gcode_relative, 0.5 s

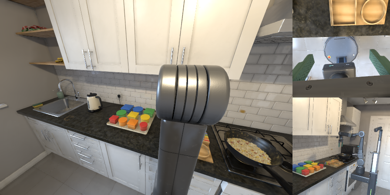R 464 -47 380, 0 0 -100, 0 -100 0, 110. Base. Camera -80 25 691, 88 25 -40, 27 -96 0

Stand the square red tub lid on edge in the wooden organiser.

G91 G1 X0.6 Y1.2 Z-0.2
M100 (base) 38.4 136.7 0.2
